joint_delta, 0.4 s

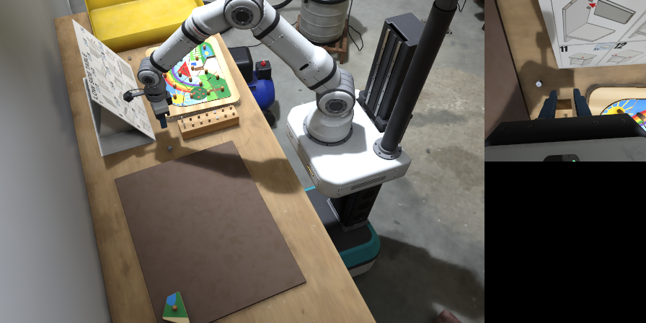R joints 24 38 98 -1 44 -26, 570 -232 940, 0 -1 -100, 4 -100 1, 30. Torso joints 543. Base. Camera 652 827 2078, -20 -56 -80, -94 34 -1

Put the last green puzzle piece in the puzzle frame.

R395484530509485615500
